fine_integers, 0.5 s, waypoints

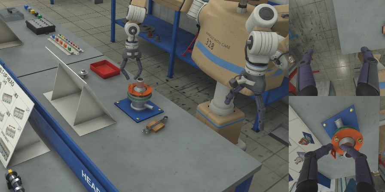R 401 -249 171, 5 16 -99, -94 34 1, 19, tips 0 -18 146, 0 17 146. L 372 427 382, 0 0 -100, 0 -100 0, 126, tips 0 75 146, 0 -74 147. Base. Camera 1099 991 961, -45 -72 -53, -86 50 6
40075,-24867,17083,-17213,24641,1592,1877,0,-1811,14556,0,1726,14625,37205,42729,38182,31413,-1,-38,12610,0,7453,14603,0,-7406,14655,0,0,0

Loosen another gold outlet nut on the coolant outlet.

40156,-24954,13275,-17227,24549,1460,1882,0,-1755,14552,0,1686,14622,37203,42746,38181,31416,0,-22,12610,0,7453,14603,0,-7406,14655,6,23,1
